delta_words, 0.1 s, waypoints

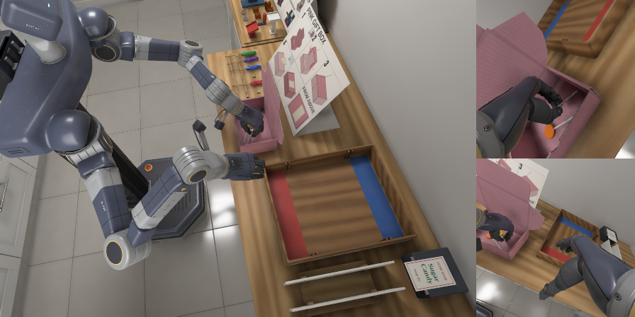R -36 745 364, -5 97 25, 98 0 18, 96, tips 15 -12 123, 21 106 124, 4 106 125, -13 107 122, -28 104 102. L 5 904 587, 1 100 7, -97 0 25, 0, tips 15 -38 124, 24 -52 125, 7 -52 125, -10 -42 56, -22 -42 51. Base. Camera 1798, -5 88 47, 100 5 0

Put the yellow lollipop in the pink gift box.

R near 1 tipaway 0t500500500 L down 13 tipaway 0 open 1t501490497i498504498m499505497r500500500l500500500 B500500500
